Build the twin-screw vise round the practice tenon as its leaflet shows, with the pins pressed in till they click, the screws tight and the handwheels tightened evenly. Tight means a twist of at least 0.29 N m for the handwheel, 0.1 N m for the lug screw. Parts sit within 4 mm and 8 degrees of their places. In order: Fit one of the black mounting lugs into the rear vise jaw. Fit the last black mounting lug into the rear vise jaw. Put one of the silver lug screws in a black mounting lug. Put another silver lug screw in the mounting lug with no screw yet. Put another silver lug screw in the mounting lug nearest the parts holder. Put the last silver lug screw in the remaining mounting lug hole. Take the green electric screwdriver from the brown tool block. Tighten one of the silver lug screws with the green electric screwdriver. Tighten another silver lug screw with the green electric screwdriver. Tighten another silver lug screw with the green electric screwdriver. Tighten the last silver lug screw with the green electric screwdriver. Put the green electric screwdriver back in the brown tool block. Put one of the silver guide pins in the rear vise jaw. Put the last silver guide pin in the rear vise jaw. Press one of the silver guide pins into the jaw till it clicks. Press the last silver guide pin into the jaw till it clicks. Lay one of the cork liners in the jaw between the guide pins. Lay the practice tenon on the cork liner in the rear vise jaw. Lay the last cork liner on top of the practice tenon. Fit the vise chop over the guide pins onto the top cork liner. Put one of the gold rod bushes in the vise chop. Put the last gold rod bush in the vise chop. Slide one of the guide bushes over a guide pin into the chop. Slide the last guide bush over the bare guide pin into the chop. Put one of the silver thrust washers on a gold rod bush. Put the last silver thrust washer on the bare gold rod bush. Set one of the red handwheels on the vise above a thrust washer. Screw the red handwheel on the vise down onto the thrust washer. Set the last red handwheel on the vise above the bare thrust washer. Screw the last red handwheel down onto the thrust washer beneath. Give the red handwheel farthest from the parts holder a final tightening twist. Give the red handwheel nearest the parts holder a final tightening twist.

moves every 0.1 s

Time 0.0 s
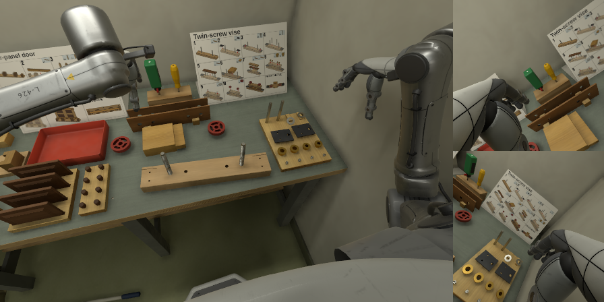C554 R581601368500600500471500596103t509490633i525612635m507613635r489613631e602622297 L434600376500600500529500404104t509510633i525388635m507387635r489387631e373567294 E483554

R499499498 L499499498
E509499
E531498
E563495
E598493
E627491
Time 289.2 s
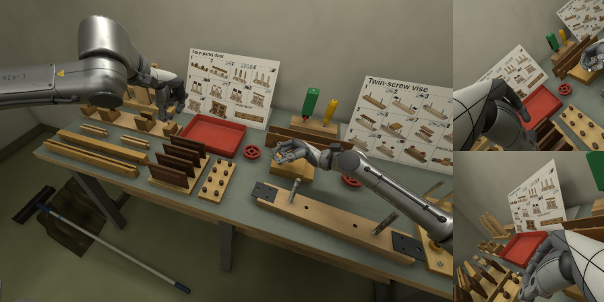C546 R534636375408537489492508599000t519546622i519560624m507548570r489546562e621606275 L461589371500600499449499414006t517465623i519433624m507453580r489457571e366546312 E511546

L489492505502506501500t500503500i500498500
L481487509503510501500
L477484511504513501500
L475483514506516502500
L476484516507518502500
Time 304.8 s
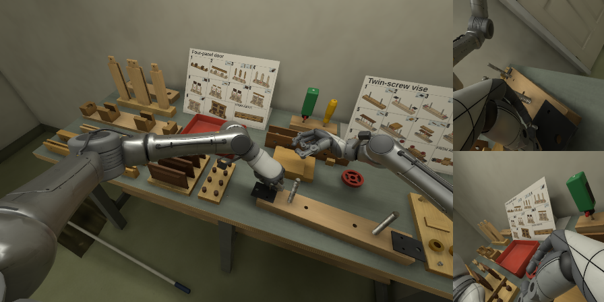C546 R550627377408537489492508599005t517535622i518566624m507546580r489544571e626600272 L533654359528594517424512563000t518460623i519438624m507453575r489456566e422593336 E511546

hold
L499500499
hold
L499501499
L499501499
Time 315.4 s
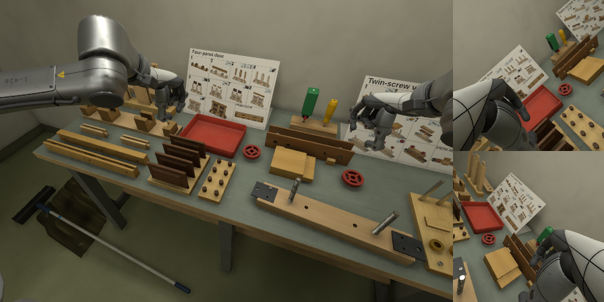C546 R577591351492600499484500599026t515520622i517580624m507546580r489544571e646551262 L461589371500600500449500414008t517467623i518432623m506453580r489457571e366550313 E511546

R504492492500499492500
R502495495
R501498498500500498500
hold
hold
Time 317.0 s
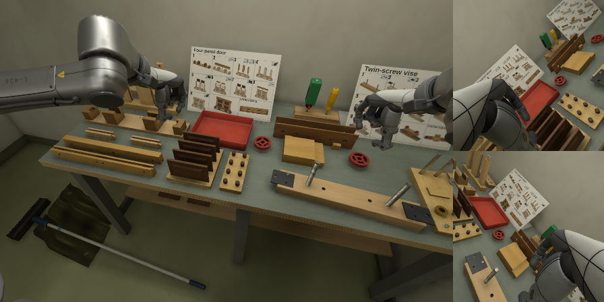C546 R578589349500600500483500599026t515520622i517580624m507546580r489544571e649549264 L461589371500600500449500414008t517467623i518432623m506453580r489457571e368550313 E511546

B476553474
B479544478
B484534484
B489522490
hold
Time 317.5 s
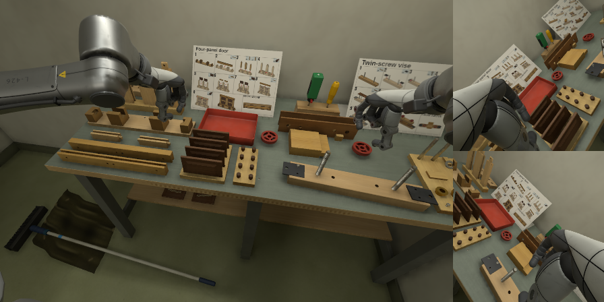C546 R579589350500600500483500599026t515520622i517580624m507546580r489544571e648549262 L461589371500600500449500414008t517467623i518432623m506453580r489457571e368550314 E511546

hold
hold
R501499498
L497499498
hold
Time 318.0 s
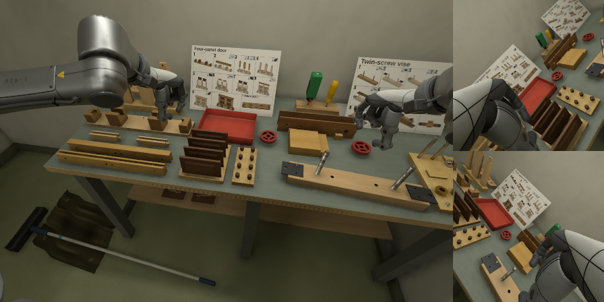C546 R578589349500600500483500599026t515520622i517580624m507546580r489544571e646549262 L461589371500600500449500414008t517467623i518432623m506453580r489457571e366550313 E511546

hold
hold
hold
hold
hold
E490499
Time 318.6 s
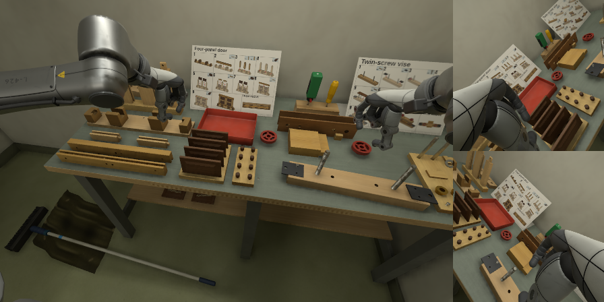C546 R578589349500600500483500599026t515520622i517580624m507546580r489544571e646549262 L461589371500600500449500414008t517467623i518432623m506453580r489457571e366550313 E511546

E467497
E433493
E399489
E374486
E363485
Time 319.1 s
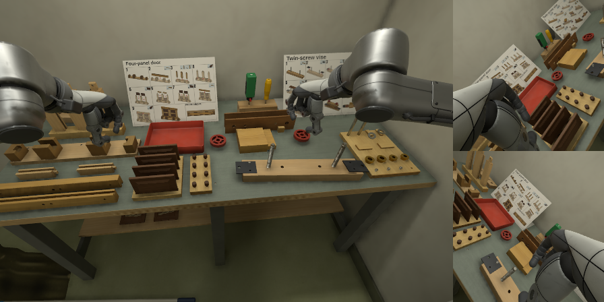C544 R534589370500600500451500587026t515520622i517580624m507546580r489544571e627549310 L416590351500600500481500402008t517467623i518432623m506453580r489457571e346550264 E491544

E368485
E389488
E424491
hold
hold
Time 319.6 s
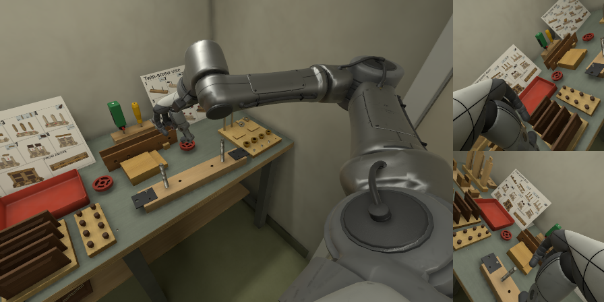C541 R461590370500600500414500551026t515520622i517580624m507546580r489544571e572550364 L368591295500600500532500405008t517467623i518432623m506453580r489457571e350551185 E461540

hold
hold
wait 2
R502499500
R506500506500501500500
R511501514501503501500
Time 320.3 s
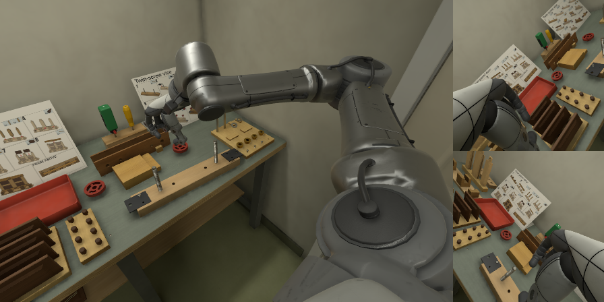C540 R457591370500600500413501549026t515520622i517580624m507546580r489544571e568550367 L366591290500600500536500407008t517467623i518432623m506453580r489457571e352551180 E459540

R519506523501505501500
R526511530501506502500
R531515537501507502500
R534517541502508502500
R535517542502509502500
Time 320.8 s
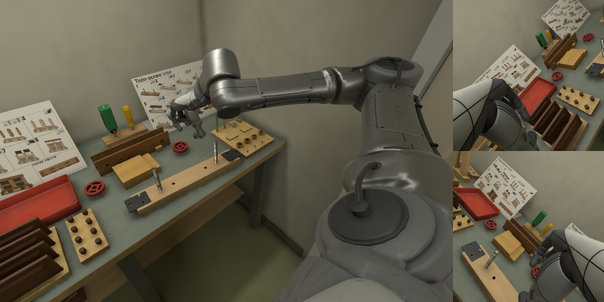C540 R467596384498600501418498557026t515520622i517580624m507546580r489544571e580549361 L366591290500600500536500407008t517467623i518432623m506453580r489457571e352551180 E459540

R535518542502509502500
R534518542502509502500
R534518542503508502500
R534517542503508502500
R535518541502509501500e509498494
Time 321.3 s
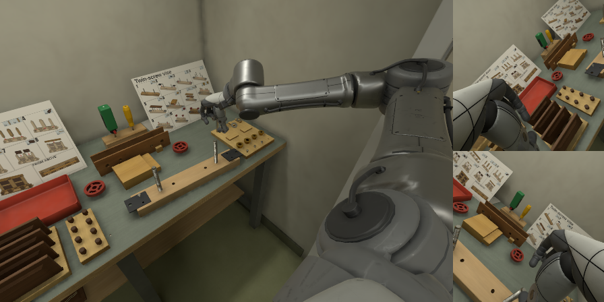C540 R486606408495600505428493569026t515520622i517580624m507546580r489544571e590548355 L366591290500600500536500407008t517467623i518432623m506453580r489457571e352552180 E459540

R535518541502509502500e506502496
R533519541503509502500e503505498
R531525537503508502500e501514500
R526532532502507501500
R517542520
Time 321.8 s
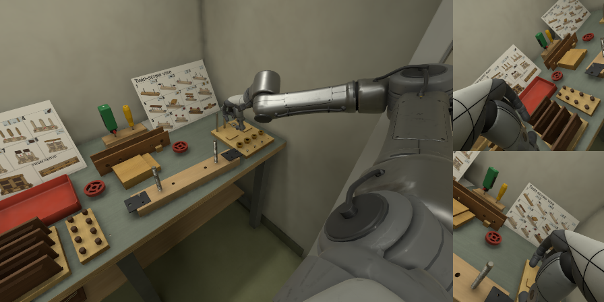C540 R502618429493599509439489578026t515520622i517580624m507546580r489544571e592551354 L366591290500600500536500407008t517467623i518432623m506453580r489457571e352551180 E459540

R507551509501502500500
R501551501
R500546498
R500539498
R500533498
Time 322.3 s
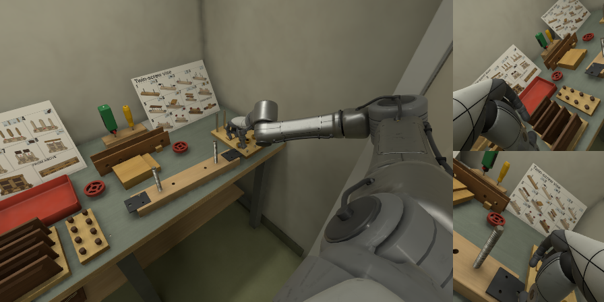C540 R504643431493599509440489579026t515520622i517580624m507546580r489544571e589568354 L366591290500600500536500407008t517467623i518432623m506453580r489457571e352552180 E459540

R499525498
R499518498
R500509499
hold
hold
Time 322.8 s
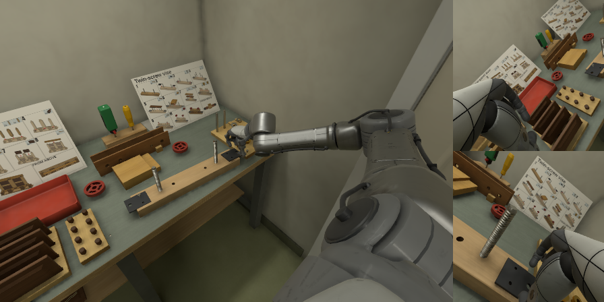C540 R504651431493599509440488579026t515520622i517580624m507546580r489544571e588574354 L366591290500600500536500407008t517467623i518432623m506453580r489457571e352552180 E459540

hold
hold
R497504498
R495510498
R494513497
R495512497
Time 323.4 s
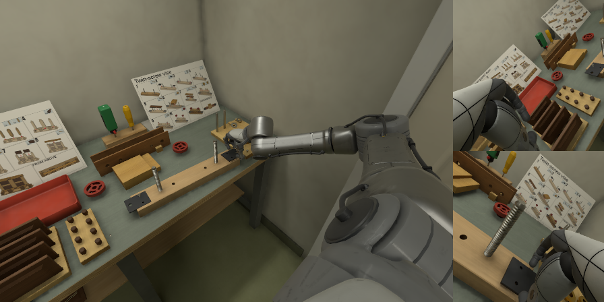C540 R503655431493599509440488579026t515520622i517580624m507546580r489544571e587578354 L366591290500600500536500407008t517467623i518432623m506453580r489457571e352552180 E459540

R497510498
R499508499
R500504500
R499501500
R498499500
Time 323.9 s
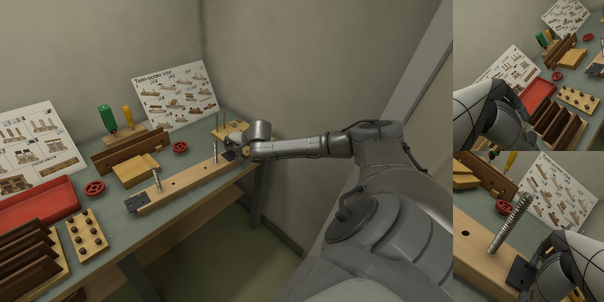C540 R502658431493599509440488579026t515520622i517580624m507546580r489544571e585581354 L366591290500600500536500407008t517467623i518432623m506453580r489457571e352552180 E459540

R498499501
hold
R499499501
Rt500501500
hold
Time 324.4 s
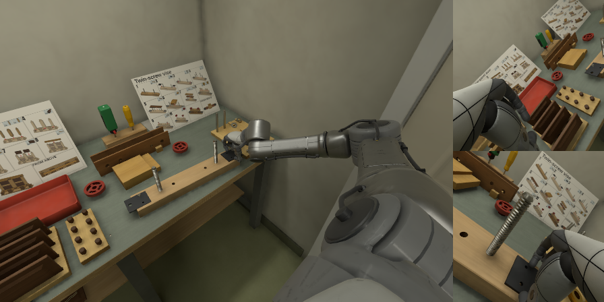C540 R501659432493599509440488579026t515521622i517580624m507546580r489544571e584581354 L366591290500600500536500407008t517467623i518432623m506453580r489457571e352552180 E459540

hold
R500494498
R500490496500500501500t500502500i500498500
R497490495499500502500t501505500i500495500
R493494494496500503500e496492505
R488497494494500503500t501505500i501495500
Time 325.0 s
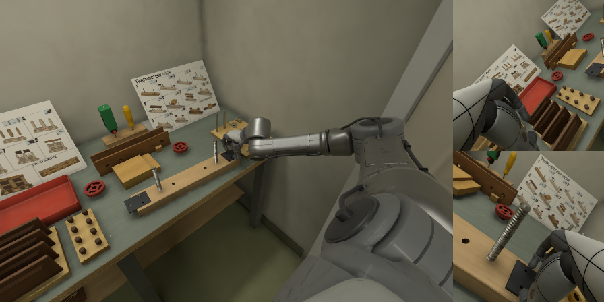C540 R499656430491599507441489580020t515525622i517576624m507546580r489544571e585579355 L366591290500600500536500407008t517467623i518432623m506453580r489457571e351552180 E459540

R486499494493500503500t501505500i501495500
R485500493493499504500t500502499i500498499
R487499494494499504500t500505499i500495499m500501498r500500497
R492500495496500502500t500500499i499500500m499501501r500499500
R495502496497500501500t500503500i500497500m499500500r500500499
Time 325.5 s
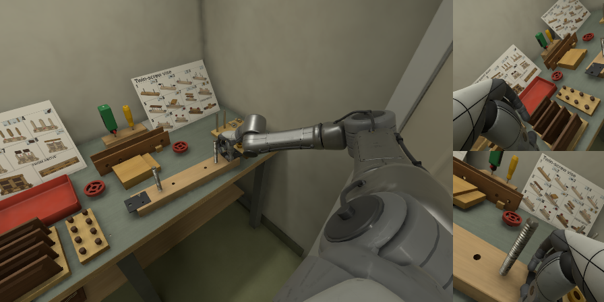C540 R493656428485599497441494580012t516530622i518571623m507547579r489544570e581577357 L366591290500600500536500407008t517467623i518432623m506453580r489457571e352551180 E459540

R498505497t500500501i500501501m500500502r500500502
R499505499r500500501
R500503499
hold
hold
hold
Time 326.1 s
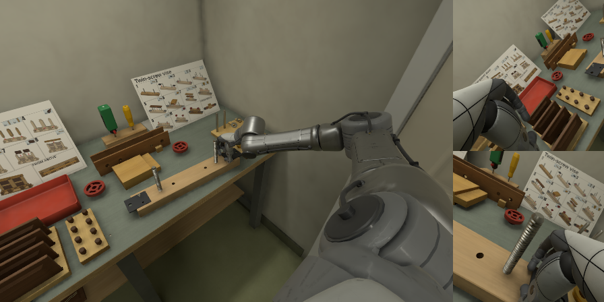C540 R492658427485599495440495580013t516530622i518572624m507547581r489543572e580578358 L366591290500600500536500407008t517467623i518432623m506453580r489457571e352551180 E459540

R501499499
R502499500
hold
R502499500
R502499500
R503499501
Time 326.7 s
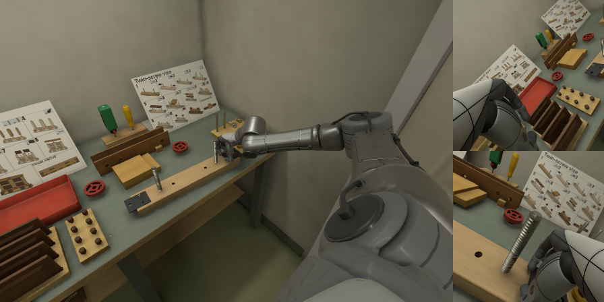C540 R493658428485599495440495580013t516530622i518572624m507547581r489543572e580578358 L366591290500600500536500407008t517467623i518432623m506453580r489457571e352551180 E459540

hold
hold
hold
R500494499
R501491499t500501500i500498500
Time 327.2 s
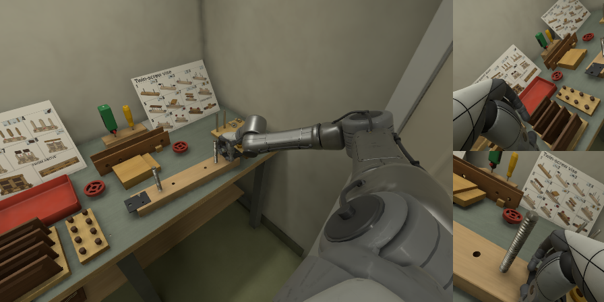C540 R493657428485599495441495580013t516530622i518572624m507547581r489543572e580577358 L366591290500600500536500407008t517467623i518432623m506453580r489457571e352551180 E459540

R504489500501500499500t500504499i500496499m500500499r500500499
R507489501502500498500t500501500i500498500r500501500
R512488502503500496500r500501500
R516488503504500495500m500500501r500500501
R519488504504500494500
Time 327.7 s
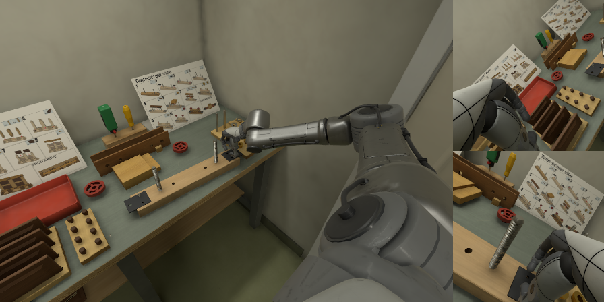C540 R499652430491600500440495580010t517532622i518570624m507547580r489544572e583573357 L366591290500600500536500407008t517467623i518432623m506453580r489457571e352551180 E459540

R518489503504500495500r500499500
R515491502503500496500
R511493502503500496500
R506495501
hold
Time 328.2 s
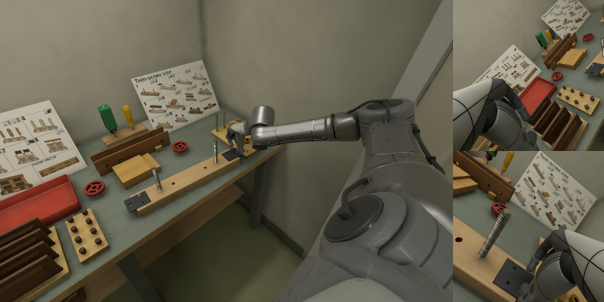C540 R505649432497600504440495580010t517532622i518570624m507547581r489543571e586569356 L366591290500600500536500407008t517467623i518432623m506453580r489457571e352551180 E459540

hold
hold
R500490498t500501500i500499500
R501480499
R505471502501499500500
R509469505501497499500
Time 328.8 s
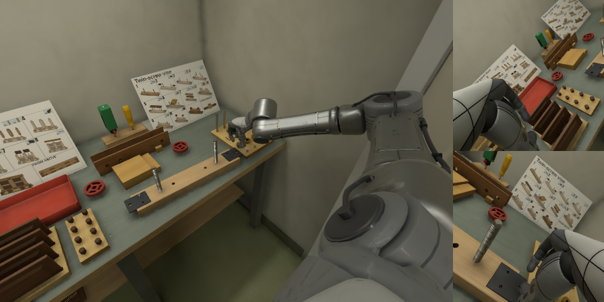C540 R506641433497600505439494579009t517532622i518569624m507547581r489543571e588565356 L366591290500600500536500407008t517467623i518432623m506453580r489457571e352551180 E459540

R509475506504492498500
R509485506506487496500
R510492506508483496500
R512494508508482496500
R513496508508483496500
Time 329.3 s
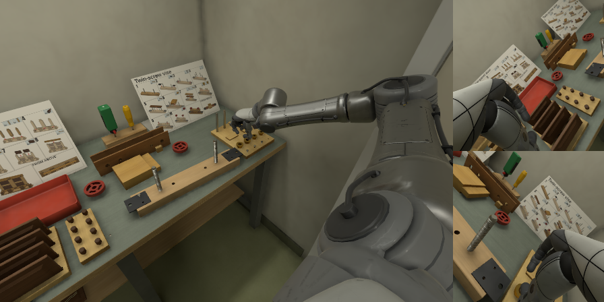C540 R512635437501599516421491560009t517532622i518569624m507547581r489543571e589556355 L366591290500600500536500407008t517467623i518432623m506453580r489457571e351551180 E459540

R514497509508483495500
R514500508509483495500
R514501508509483495500
R513503507508483495500
R510506506507484495500e492501505
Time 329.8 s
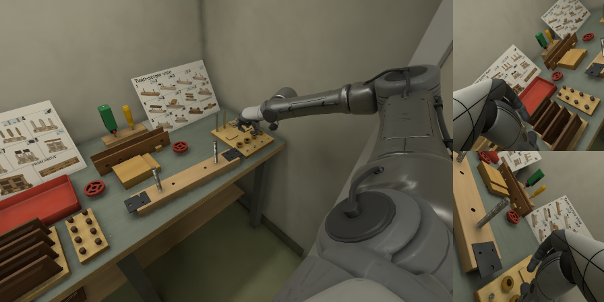C540 R518636443501595531406490533009t517532622i518569624m507547581r489543571e588552356 L366591290500600500536500407008t517467623i518432623m506453580r489457571e351551180 E459540

R508518505505488497500e492510506
R507528504503494498500e491522506
R505533502e491524505
R502531500
R500523499
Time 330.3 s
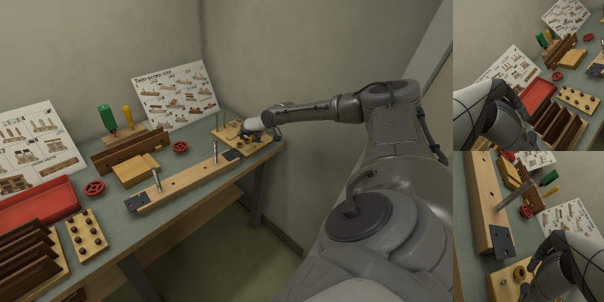C540 R521650445501594534403492525009t517532622i518569624m507547581r489543571e585560358 L366591290500600500536500407008t517467623i518432623m506453580r489457571e351551180 E459540

R500518498
R500508499
hold
R500499499
hold
R500499499t500501500i500499500
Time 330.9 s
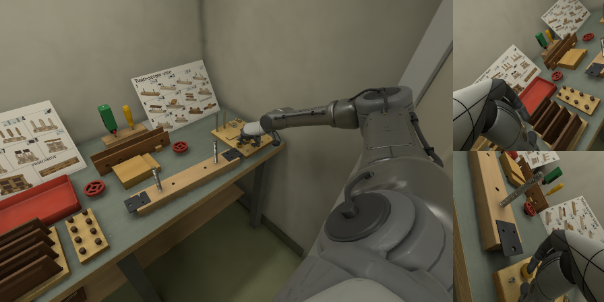C540 R521654445501594535403492525009t517532622i518569624m507547581r489543571e584563358 L366591290500600500536500407008t517467623i518432623m506453580r489457571e351551180 E459540

R499504499t500504499i500496499m500500499r500501499
R498510500t500502500i500498500r500501500
R498514501
R498513501t500499500i500501500m500500501
R499511500500500500500r500499500
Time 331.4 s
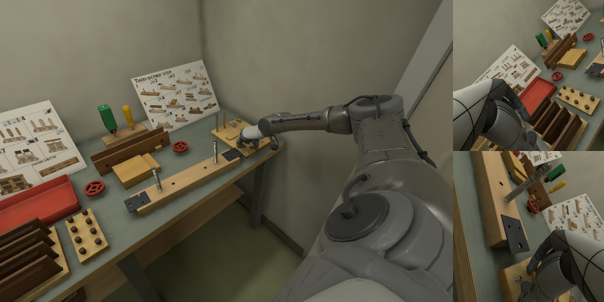C540 R520660445501594534403492525006t517535622i518567624m507547580r489544571e582568359 L366591290500600500536500407008t517467623i518432623m506453580r489457571e352551180 E459540

R499509499
R500508498
R500507498
hold
R500501499
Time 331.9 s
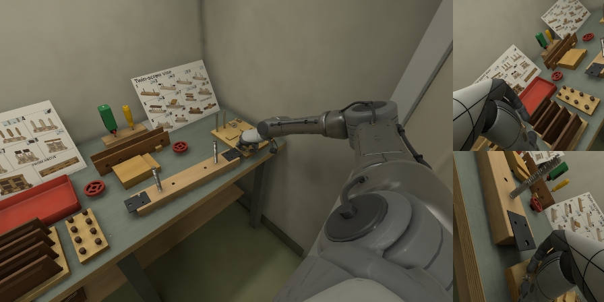C540 R520664446501594534403492525007t517534622i518568624m507547581r489543571e580572359 L366591290500600500536500407008t517467623i518432623m506453580r489457571e351551180 E459540

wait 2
Rt500500501i500498500
Rt500504501i500495500
hold
Rt501504500i501495500
Rt501505500i501495500
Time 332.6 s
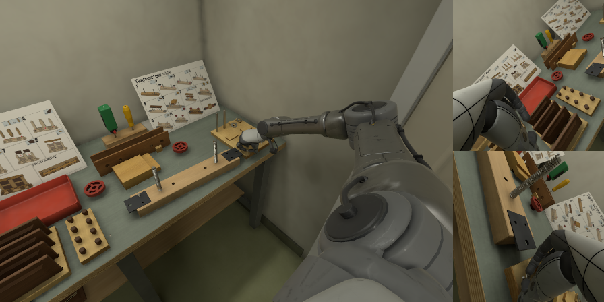C540 R520664446501594534403492525001t518537622i519563624m507547581r489543571e580572359 L366591290500600500536500407008t517467623i518432623m506453580r489457571e351551180 E459540

Rt501505500i501495500
Rt500501500i500498499m499500499
Rt500502499i500497498m500500497r500501498
Rm500500496r500500497
Rr500500497
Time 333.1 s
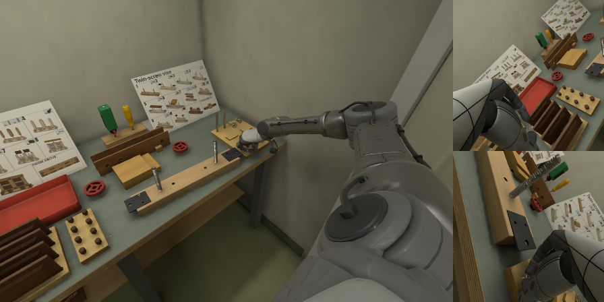C540 R520664446501594534403492525000t518538622i519561624m507547577r489543569e580572359 L366591290500600500536500407008t517467623i518432623m506453580r489457571e351551180 E459540

Rm500500497r500500497
hold
hold
R500495498m500500498r500501499
R500490498
R500486499
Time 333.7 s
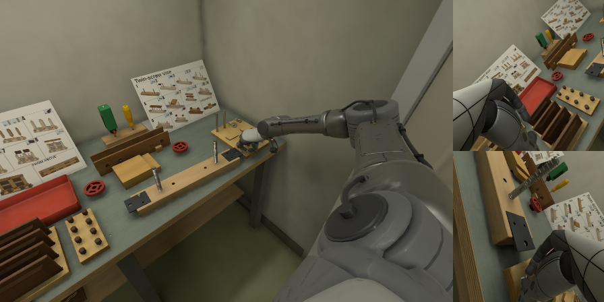C540 R520663445501594534403492525000t518538622i519561624m507547574r489544566e581571359 L366591290500600500536500407008t517467623i518432623m506453580r489457571e352551180 E459540

R500484499e500489502
R500478499
R500470499
R499460498
R497452497
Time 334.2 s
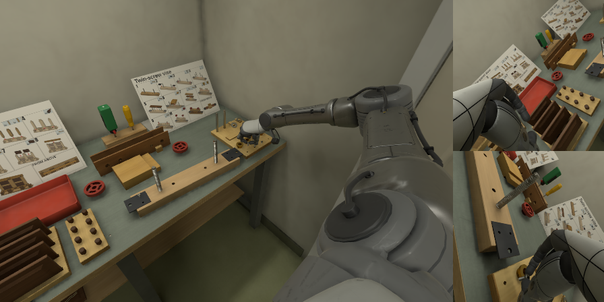C540 R520650445501594534403492525000t518538622i519561624m507547574r489545566e584561358 L366591290500600500536500407008t517467623i518432623m506453580r489457571e352551180 E459540

R491449495500497500500
R485450492500493500500e502477499
R476453490500487500500
R469457487500483500500
R464461485499480500500
